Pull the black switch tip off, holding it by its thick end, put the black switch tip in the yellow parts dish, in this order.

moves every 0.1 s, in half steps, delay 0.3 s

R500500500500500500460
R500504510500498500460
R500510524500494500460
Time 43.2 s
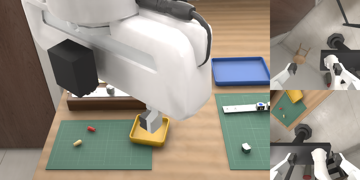C540 R494561311500600500575500434080e426480216 L329545458500600500575500434080e305476341

R498520548500490500500
R497526569500486500461
R498534585500482500500
R497538594500478500500
R495538595500478500500
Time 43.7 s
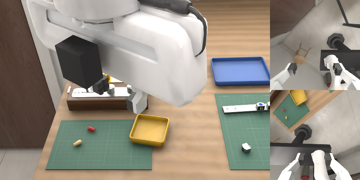C540 R494564320500600500579500439040e432477224 L329545458500600500575500434080e305476341

R496538598503478500500
R497538599503478500500
R497540599503478500500
R496540598503478500500
R496538598503478500500
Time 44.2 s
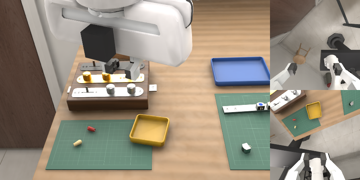C540 R493575347500600499590500457024e447476247 L329545458500600500575500434080e305476341

R497538599501480498500
R497540599500480500500
R496542598502478501500
R498546595503478500500
R498550585503480500500
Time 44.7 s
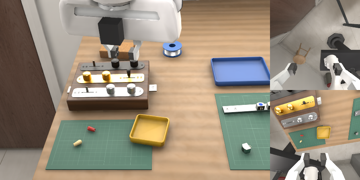C540 R492586374500600499597500476024e460485270 L329545458500600500575500434080e305476341

R496556574503482500500
R500552552503484500500
R500546527501488498500
R502532511
R498522506503498500500
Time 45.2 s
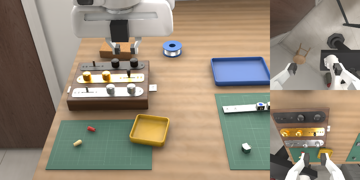C540 R491600395499600499600500495024e467500289 L329545458500600500575500434080e305476341

R502512501
R501510498
hold
hold
hold
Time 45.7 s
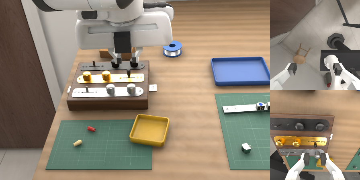C540 R491605397500600500600500498024e468503291 L329545458500600500575500434080e305476341

R502512501500502500500
R500526503500504500500
R500532503499504502500
R502528501500504500500
R502522501
